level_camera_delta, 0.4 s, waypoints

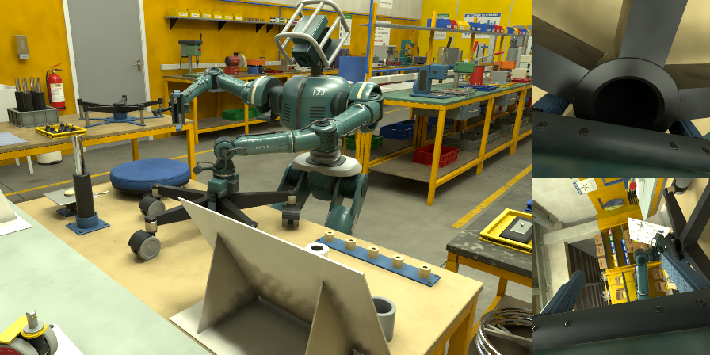R -311 231 1485, 20 2 -98, 0 100 2, 110. L -131 500 1211, -5 100 3, 43 -1 90, 110. Base. Camera 556, 0 30 95, 100 -1 0

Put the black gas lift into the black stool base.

R500500500500500500501 L514417493499500500500 B500500500
